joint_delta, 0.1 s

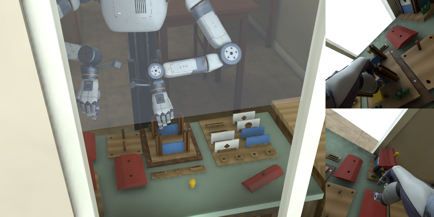R joints 68 38 -87 111 34 -77 78, 548 -108 200, 0 0 -100, 100 0 0, 11, tips 15 28 125, 15 65 125, 6 43 74, -10 40 66, -21 39 59. L joints 31 35 -75 115 -2 -90 85, 440 127 67, 4 8 -100, -97 -22 -6, 0, tips 18 -40 123, 17 -58 125, 6 -44 75, -10 -40 66, -21 -39 59. Torso joints 831. Base. Camera 1729 257 1066, -81 -8 -57, -6 100 -4

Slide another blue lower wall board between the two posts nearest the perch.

R500500500500500500500499t500500500i500500500m500500500r500500500l500500499 L496499499493495507502500t501496499i500505498m500500500r500500501l501500500 B500500500
